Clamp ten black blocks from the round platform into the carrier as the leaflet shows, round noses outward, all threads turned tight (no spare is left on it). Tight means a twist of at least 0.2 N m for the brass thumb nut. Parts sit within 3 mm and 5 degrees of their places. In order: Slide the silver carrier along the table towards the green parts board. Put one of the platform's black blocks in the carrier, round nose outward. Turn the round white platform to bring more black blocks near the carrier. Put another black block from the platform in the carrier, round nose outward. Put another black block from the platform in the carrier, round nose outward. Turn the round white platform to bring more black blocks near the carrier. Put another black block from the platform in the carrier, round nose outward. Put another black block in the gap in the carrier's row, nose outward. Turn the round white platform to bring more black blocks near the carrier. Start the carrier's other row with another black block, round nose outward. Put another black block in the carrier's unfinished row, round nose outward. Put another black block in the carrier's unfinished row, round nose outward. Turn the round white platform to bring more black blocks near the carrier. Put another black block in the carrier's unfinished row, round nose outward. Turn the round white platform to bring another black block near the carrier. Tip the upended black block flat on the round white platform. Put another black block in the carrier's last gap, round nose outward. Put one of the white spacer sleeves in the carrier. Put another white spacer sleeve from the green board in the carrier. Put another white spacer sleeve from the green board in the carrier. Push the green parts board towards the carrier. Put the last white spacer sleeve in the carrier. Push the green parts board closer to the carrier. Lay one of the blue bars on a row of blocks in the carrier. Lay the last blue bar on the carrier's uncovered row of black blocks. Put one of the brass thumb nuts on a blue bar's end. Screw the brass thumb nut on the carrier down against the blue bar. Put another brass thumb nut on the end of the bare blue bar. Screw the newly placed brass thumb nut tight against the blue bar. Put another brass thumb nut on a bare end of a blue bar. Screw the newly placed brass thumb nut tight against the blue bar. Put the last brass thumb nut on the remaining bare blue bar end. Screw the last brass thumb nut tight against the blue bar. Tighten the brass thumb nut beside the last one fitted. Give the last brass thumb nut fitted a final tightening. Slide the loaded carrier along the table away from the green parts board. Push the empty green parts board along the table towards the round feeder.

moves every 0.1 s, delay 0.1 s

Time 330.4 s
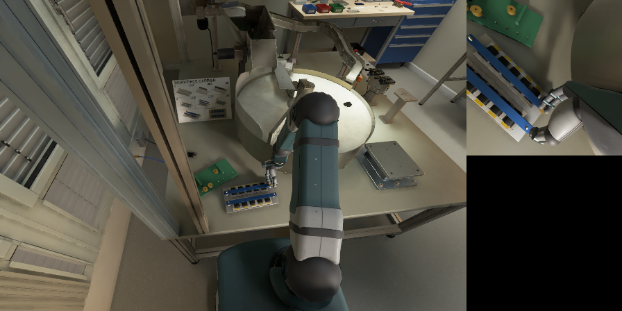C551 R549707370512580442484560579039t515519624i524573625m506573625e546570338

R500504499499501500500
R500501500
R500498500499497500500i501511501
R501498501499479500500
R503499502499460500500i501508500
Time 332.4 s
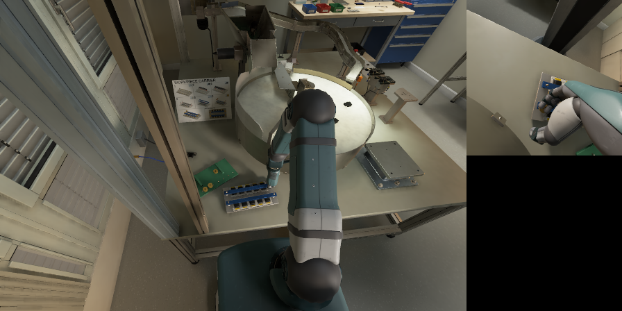C551 R551707379518580557476560424039t515519624i524573625m506573625e542567336

R502504498500539500500
R502503498500549500500i500504501m501504501
R502503497500551500500i501505501m501505501
R502503497500552500500i501506501
R502503496500553500500m500506502
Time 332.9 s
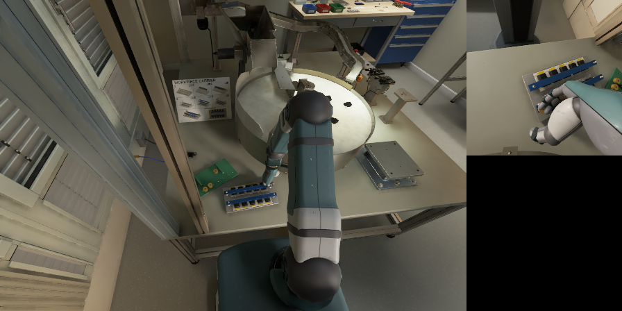C551 R553707376552580531432560459037t515519624i523571625m506572624e542568337

R501503495500553500500i501507501
R500504495500553500500i501508501m500506502
R499504495500553500500m501507502
R498504495500553500500i501509501
R497504496500554500500
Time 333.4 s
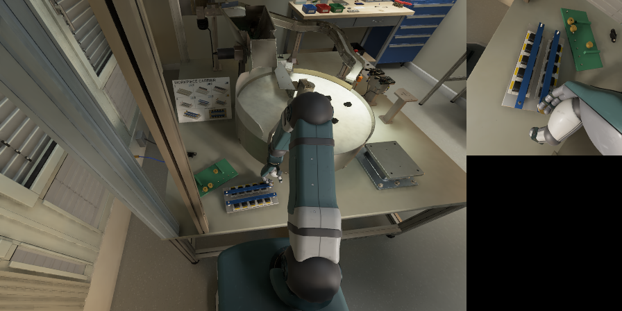C551 R552707372555580476427560532038t515519624i523571625m506572624e543570338

R497504496499554500500i501510501m501508503
R496504497499554500500
R496503498499550500500i501511501m501509503
R497500499499532500500
R498497500499510500500
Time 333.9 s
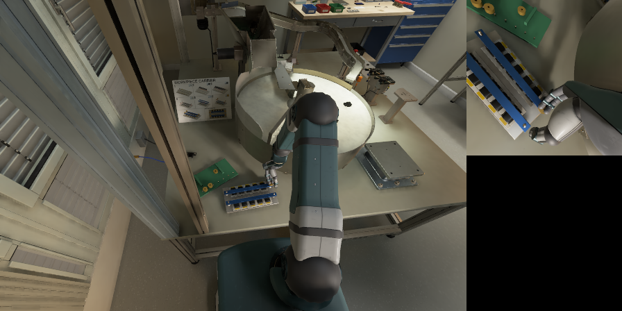C551 R549707370515580442480560578039t515519624i523573625m506573625e546570338

R501498501500482500500m501508502
R503499501500460500500
R504500502500450500500i501504500m500504500
R504501502499447500500i501502500m500502499
R503502502499447500500i501500500m500500499
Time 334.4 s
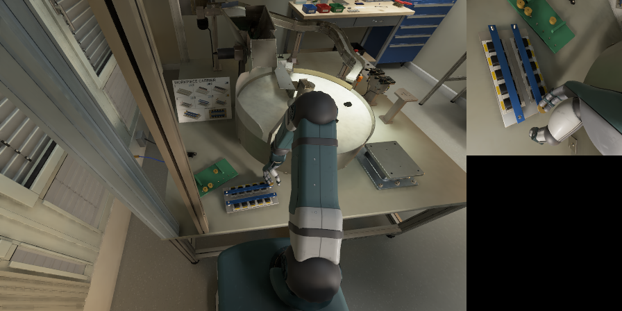C551 R551706371542580458444560557046t515519624i524580626m507580627e545569337

R503502502500448500500i500499500m500498499
R503501503500448500500i500498500m500497499
R502501504499448500500i500498500m500496499
R501501504499448500500i500497500m500496499
R500500504500448500500i500497501
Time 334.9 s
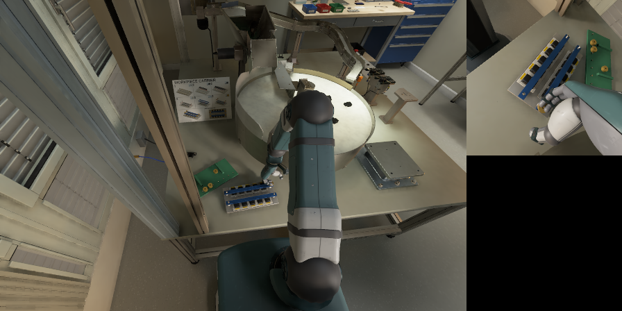C551 R553706375559580510421560487043t515519624i524578626m507577625e542568337

R499500504500449500500i500497500
R499500505500450500500
R498500504500450500500i499499499
R497500503500453500500
R498504501500471500500
